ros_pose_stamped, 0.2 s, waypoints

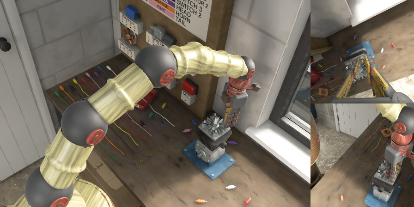R 623 -413 257, 0 1 -100, -80 -61 -1, 20. Base. Camera -320 -410 1306, 65 21 -73, 32 -95 2
pose: {position: {x: 0.6227, y: -0.4131, z: 0.2569}, orientation: {x: -0.896, y: 0.444, z: 0.000, w: 0.004}}
gripper: {position: 0.0201}
base: {forward: 0.0000, left: 0.0000, turn_left: 0.000}

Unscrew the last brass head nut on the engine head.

pose: {position: {x: 0.6202, y: -0.4104, z: 0.2568}, orientation: {x: -0.770, y: 0.638, z: 0.000, w: 0.003}}
gripper: {position: 0.0270}
base: {forward: 0.0001, left: 0.0000, turn_left: 0.000}
